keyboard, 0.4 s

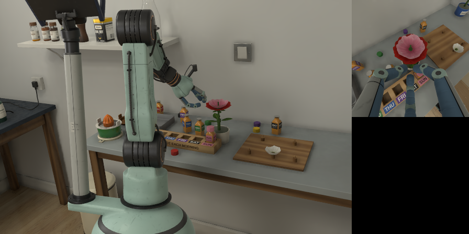R 65 493 1410, 63 71 32, 7 36 -93, 15, tips 0 -16 147, 13 8 146, -14 8 146. Base. Camera 702, -3 37 93, 100 7 0

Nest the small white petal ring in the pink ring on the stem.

> d11 s8 z4 thumb 0 -3 1 index 2 2 0 middle -3 2 0
